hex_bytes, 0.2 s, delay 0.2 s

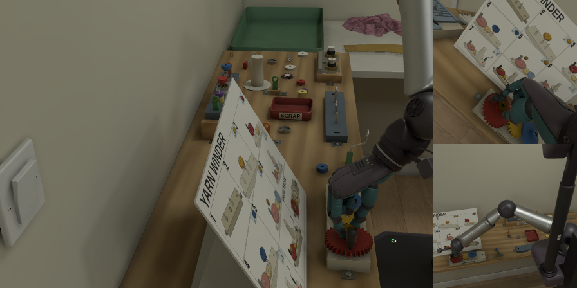R 214 613 797, 0 100 -1, -100 0 -1, 2, tips 1 35 124, 28 59 125, 7 45 70, -10 42 62, -22 40 57. Base. Camera 673, -2 48 88, 100 3 0

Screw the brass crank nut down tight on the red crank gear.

800800800800800800FFF8257FE7FF7E180D803800800800800800800800800800800800800
